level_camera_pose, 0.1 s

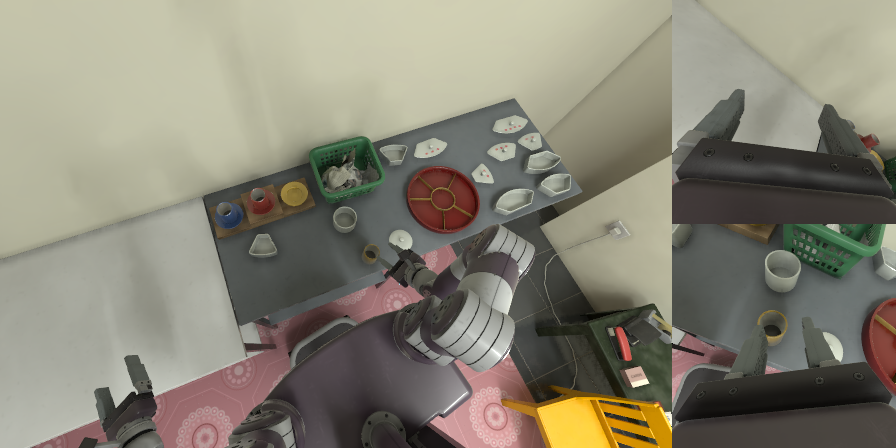R 202 950 268, -43 65 63, 63 -28 72, 45. L -462 820 -67, -61 27 74, 66 -33 67, 94. Base. Camera 1092, 4 93 36, 100 -4 0
R550737317457565563563472572045 L385705233439527574566467567094 B500500500

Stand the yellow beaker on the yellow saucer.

R552739312455565562563473573045 L385705233439528574566467567094
